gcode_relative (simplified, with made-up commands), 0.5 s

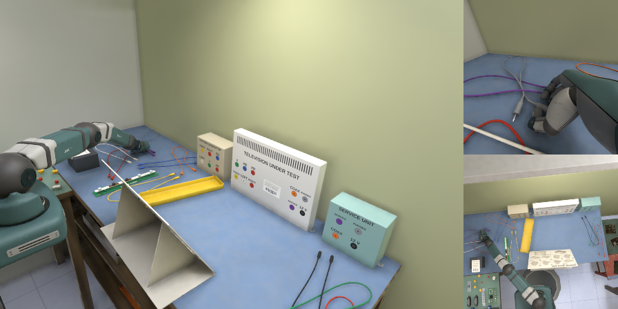R 701 550 -2, 4 67 -74, 100 -6 1, 12, tips 18 28 106, 17 65 108, 6 43 74. Base. Camera -24 -836 720, 66 62 -43, 70 -71 5

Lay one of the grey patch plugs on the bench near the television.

G91 G1 X0.1 Y-0.3 Z0.3 A0.0 B0.0 C0.0 S7.4
M100 (thumb) 1.0 -1.1 -0.8
M100 (index) 1.5 -6.2 -1.1
